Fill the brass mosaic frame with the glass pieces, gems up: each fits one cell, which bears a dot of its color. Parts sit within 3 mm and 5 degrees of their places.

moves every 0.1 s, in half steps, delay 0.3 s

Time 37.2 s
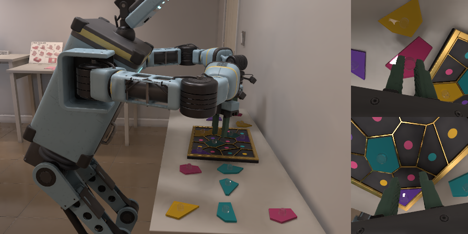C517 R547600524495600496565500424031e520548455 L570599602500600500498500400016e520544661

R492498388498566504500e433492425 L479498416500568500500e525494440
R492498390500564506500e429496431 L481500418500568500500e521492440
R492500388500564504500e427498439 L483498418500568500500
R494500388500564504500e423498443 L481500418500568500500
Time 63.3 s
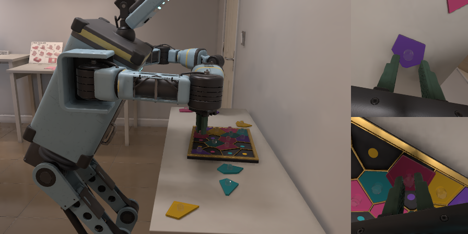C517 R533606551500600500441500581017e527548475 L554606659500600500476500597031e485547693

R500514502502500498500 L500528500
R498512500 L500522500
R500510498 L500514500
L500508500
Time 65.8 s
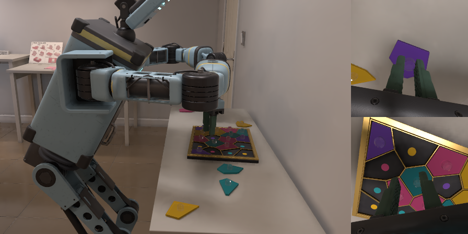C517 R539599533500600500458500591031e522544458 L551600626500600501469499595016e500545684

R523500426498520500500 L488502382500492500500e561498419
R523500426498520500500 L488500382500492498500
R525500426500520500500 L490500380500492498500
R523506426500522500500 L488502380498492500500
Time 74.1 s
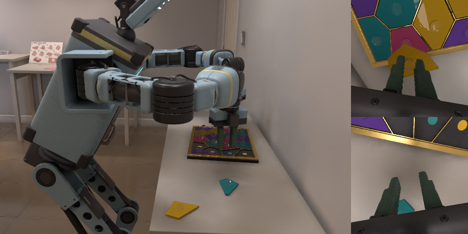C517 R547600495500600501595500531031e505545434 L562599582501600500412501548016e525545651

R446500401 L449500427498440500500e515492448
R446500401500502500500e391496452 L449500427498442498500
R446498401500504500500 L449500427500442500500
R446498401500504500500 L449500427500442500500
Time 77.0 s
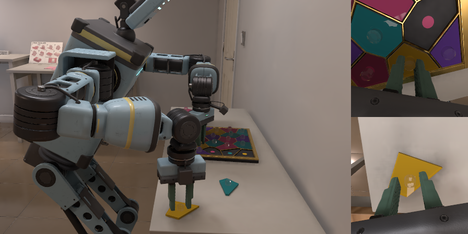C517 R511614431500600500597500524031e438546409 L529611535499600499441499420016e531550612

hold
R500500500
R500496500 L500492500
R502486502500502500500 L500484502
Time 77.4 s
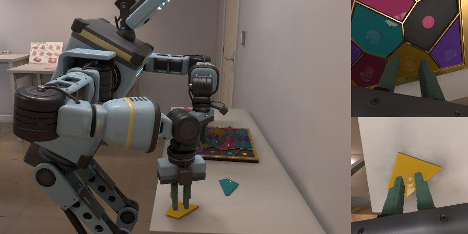C517 R511614430500600500597500524017e438546409 L529611535499600499441499419030e531551612

R504470506500510500500 L498468514500506500500
R510458514500520500500 L498456530500512500500
R520452530498534500500 L497454554500522500500
R529452544500546500500 L495462574502532500500
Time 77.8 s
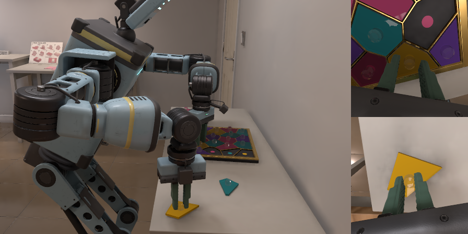C517 R511613430500600501597500524016e438546409 L529610535499600499441499420030e531550613

R535462555500554502500 L495478590502538500500
R539474561500556502500 L493492594500540500500
R541488565500558500500 L491500596500540500500
R543496565500558500500 L491500596502538500500e477494592
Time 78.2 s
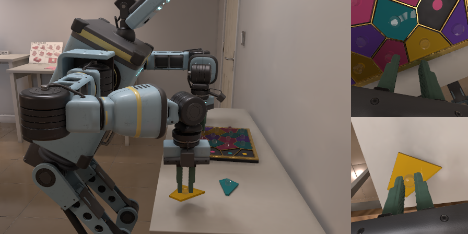C517 R515603436500600500600500500016e443546409 L528601545500600499429499430030e531545623

R543500565500558500500e576494515 L493500596502538500500e471492590
R543500565500560500500 L493500594502540500500
R543498567500560500500 L493500594500540500500
R541500567500558500500 L493500596500540502500
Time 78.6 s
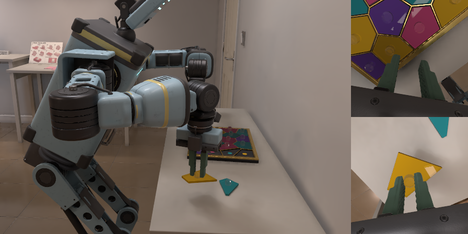C517 R524600450500600500591500459016e458546410 L526600566500600500411500454030e528544643

R543500565500558500500 L493500596502540502500
R543500565500560500500 L493500594502540500500
R543500565500560500500 L493500594500540500500e427498583
R543500565500558500500 L493500596500540502500e421496577
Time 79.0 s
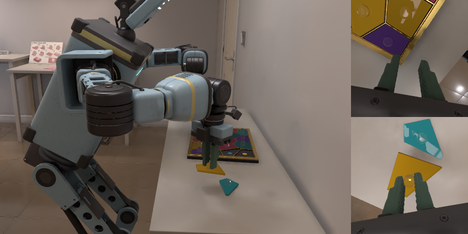C517 R533600464500600500566500424016e475545414 L525599586501600500402501482030e518544664

R543500567500558500500 L493500596502540502500
R543500567500558500500e565494547 L493500594502540500500
R543500565500558500500e561494549 L493500594500540500500
R543498565500558500500e557496551 L493498594500540500500
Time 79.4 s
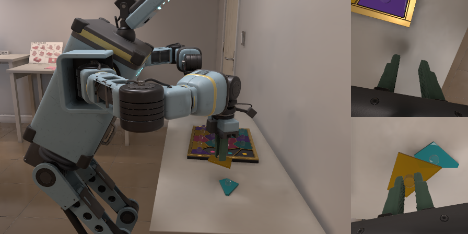C517 R543600478500600500527500404016e490545422 L524600607500600500401500511030e503544682

R543498565500560500500e553496553 L493498596500540500500
R545498565500560500500 L493500596500540500500
R545500567500558500500 L493502594500540500500
R543502567500558498500 L495500594502540500500
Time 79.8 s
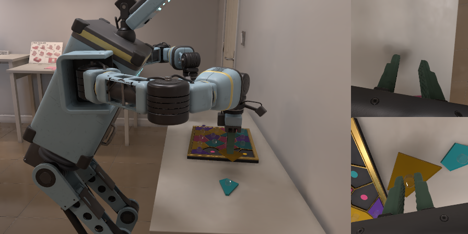C517 R552600493500600500485500401016e504544433 L522599627500600500408500540030e483545694

R543506565500558498500 L493502596502540500500
R541510563500558500500 L493506592500540500500
R533518551500556500500 L495516574500540500500
R523526534500550500500 L495526554502536500500
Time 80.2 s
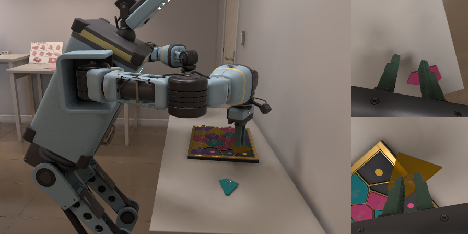C517 R562600507500600500444500417016e515544446 L520599648500600500423500564030e464546700

R514526518500538500500 L498528530502526500500
R506520506500526498500 L500520514500518500500
L500512504
R498504500
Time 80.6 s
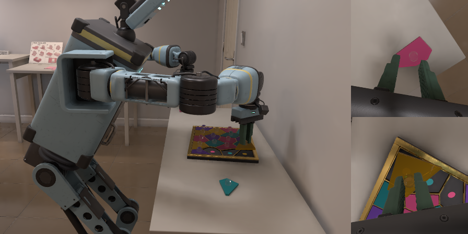C517 R569604518500600499416499446016e521546457 L519603664500600500445500583030e451546702

R500500500
hold
hold
hold
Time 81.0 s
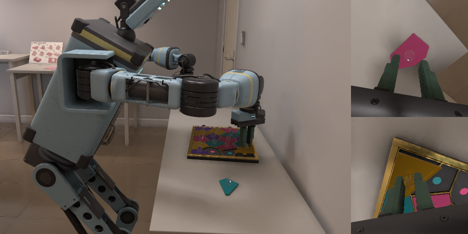C517 R569606519501600499410500456016e522548458 L519606666500600500451500587030e451546702

R498508500500500502500 L502514502
R496516500 L502528502500502500500
R498518500500500502500 L502532502
R500514500 L502528500
R500512500 L500522500
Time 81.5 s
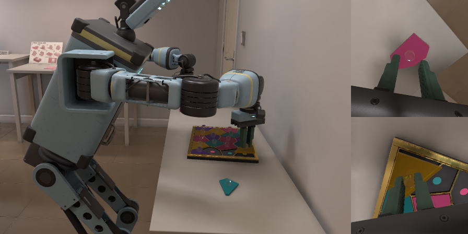C517 R569607519500600499410500456016e522548459 L519607666500600500451500587030e451546702

R498510500 L498516500
hold
L500502500
R500502500
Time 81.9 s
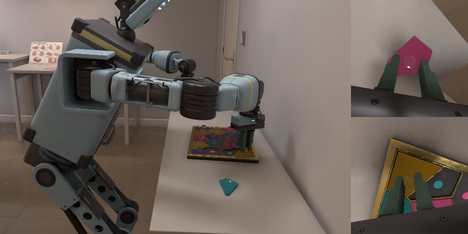C517 R569610519499600499410499456016e522550459 L519613666500600500452500588030e452547702

hold
R500502500502500502514 L500500500500500500469
hold
R500500500 L502502500
hold
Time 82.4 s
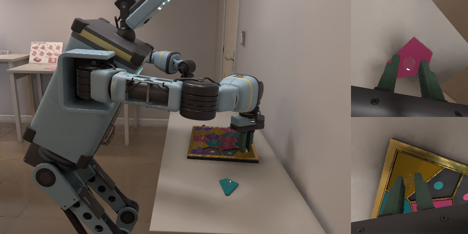C517 R569611519499600499410499456017e522550459 L519614666500600500452500588030e452547702

R500496500 L500500500
R500496500 L500492500
R500490498 L500478496
R498480496e498482496 L502458482500502500500
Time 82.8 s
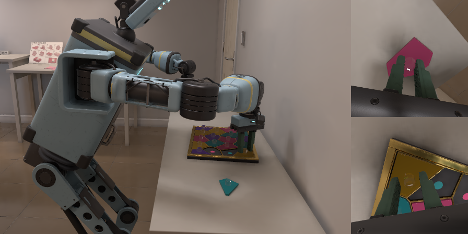C517 R569611519499600500410499456031e522550459 L520614666500600500452500588016e452547702

R496472490500498498500 L507444462500506500500
R492466480500496498500 L511444430500512500500
R488466470500494500500 L516454402502518500500
R485470462500492500500 L518474384502520500500e602496484
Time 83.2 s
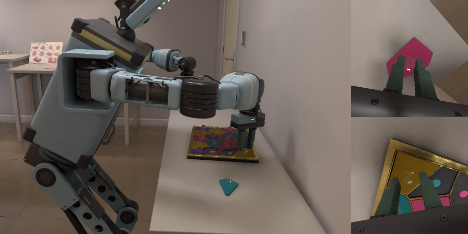C517 R569608518499600500410499456031e522549458 L520607664500600500453500588016e452546702

R483478456500492500500 L518492378500520502500e612496472
R481488452500492500500 L518498378498520502500e619494458
R481492452500494500500 L516500376498520500500e617494450
R479498452500494500500 L518500378500520500500
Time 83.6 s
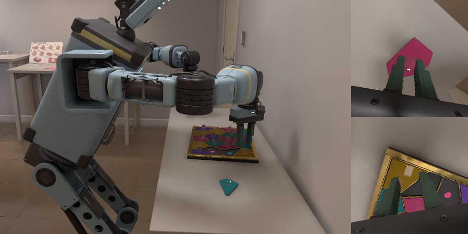C517 R566601511500600500413500451031e519545452 L523600643500600501465499594016e467546700

R479498452500492500500 L518500378500522500500
R479500452500492500500 L518500378498522500500
R479502452500492502500 L518502378498520500500e597496405
R479500452500494500500 L520500378500520500500e590494399
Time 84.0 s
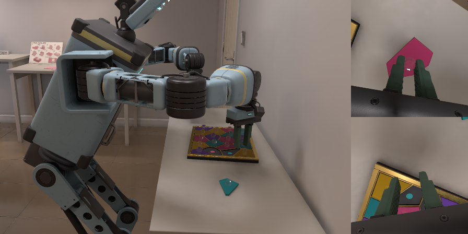C517 R562600501500600500415500447031e513544443 L527600616500600501479499598016e493545689

R479500450500494500500 L520500378500520498500e580496389
R479502450500492500500 L518500378500520498500e568500389
R479500452500492500500 L518500378498522500500e556500387
R479500452500494500500 L518500378498522500500e546500383
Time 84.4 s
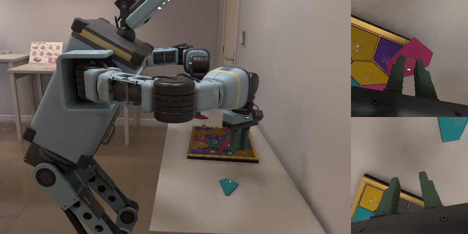C517 R557600490500600500418500443031e506544435 L531600590499600501495499600016e515544668

R481500452500494500500 L518500378498520498500e536500381
R481502452500492500500 L518502378500520498500e526502382
R481502452500492500500 L520500376500522500500e516502378
R479510452500492502500 L520500378500522500500e506502380
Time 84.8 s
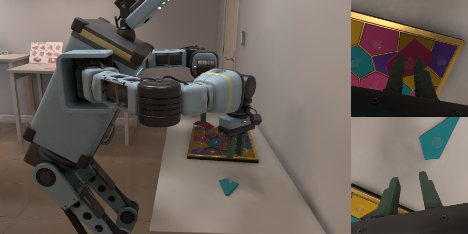C517 R552600480500600500421500438031e498544427 L534600563499600501510499599016e528544643

R481516456500494502500 L520504382498520498500e498502384
R487522466500494500500 L516514402498520498500
R490524478500494500500 L513526428498518500500
R494518490500496500500 L511528458498514500500
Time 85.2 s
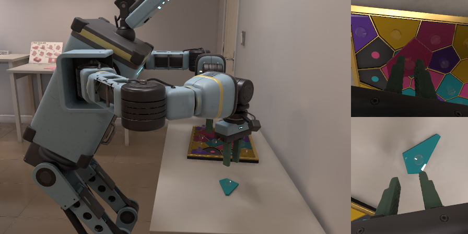C517 R549601470500600500425500434031e489545421 L538600540499600501524499597016e531544617

R498514496500496500500 L506526482500508498500
L502516496500504498500
hold
hold
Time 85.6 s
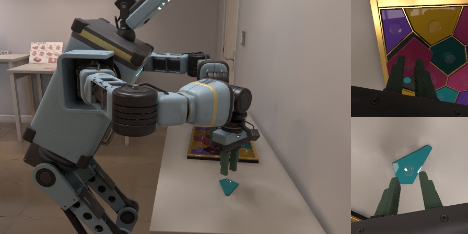C517 R546605465499600500428500431031e485547419 L540605523499600500537500593016e530547600

hold
R502514500 L498506500500500502500
R502528502500502498500 L496512500
R502532502 L496516500
R500528500 L498514500
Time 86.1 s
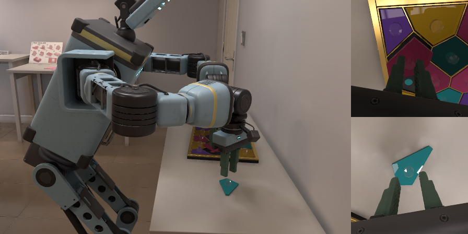C517 R546606465499600500428500430031e485547419 L540607523500600500538500593016e529548599

R500522500 L500512500
R500514500 L500510500
R500506500
hold
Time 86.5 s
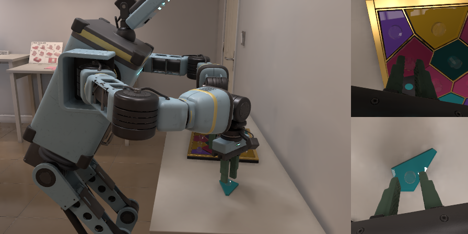C517 R547612465500600500428500431031e485549419 L540610523499600500538500593016e529550599

L500502500
hold
R500502500500500500469 L500502500500500500525
L500500500
R500502500 L500498500
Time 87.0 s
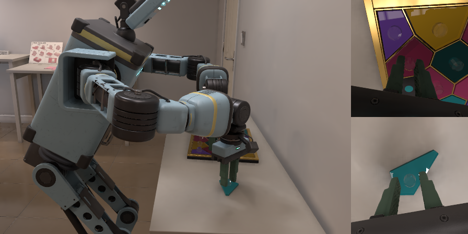C517 R547614465500600500428500431031e485550419 L540611523499600500538500593016e529550599

hold
R500500500 L500498500
R500496500 L500494500
R500490502500498500500 L500484502
